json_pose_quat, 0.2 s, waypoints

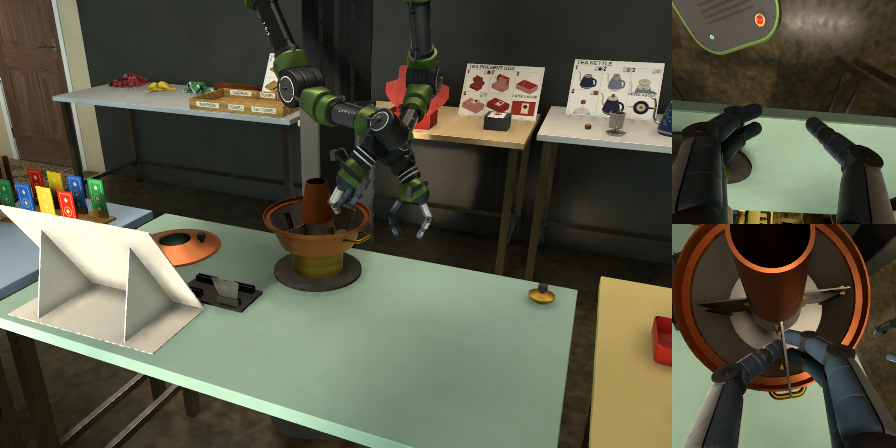R 467 48 204, -35 -30 -89, -77 63 9, 0, tips 0 -8 145, 12 8 146, -12 8 146. L 281 230 62, 21 -8 -97, 34 94 0, 48, tips 0 33 146, 12 -32 146, -12 -32 147. Base. Camera 1799 143 736, -92 -7 -40, -8 100 -1
{"right": {"position": [0.467, 0.048, 0.204], "rotation": [0.229, 0.424, -0.874, 0.060], "gripper": 0.000, "thumb": [0.000, -0.008, 0.145], "index": [0.012, 0.008, 0.146], "middle": [-0.012, 0.008, 0.146]}, "left": {"position": [0.281, 0.230, 0.062], "rotation": [0.111, 0.174, 0.978, -0.019], "gripper": 0.048, "thumb": [0.000, 0.033, 0.146], "index": [0.012, -0.032, 0.146], "middle": [-0.012, -0.032, 0.147]}, "base": [0.000, 0.000, 0.000]}

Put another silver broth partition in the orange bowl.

{"right": {"position": [0.467, 0.048, 0.202], "rotation": [0.229, 0.426, -0.873, 0.066], "thumb": [0.000, 0.001, 0.140], "index": [0.012, 0.001, 0.143], "middle": [-0.012, 0.001, 0.143]}}
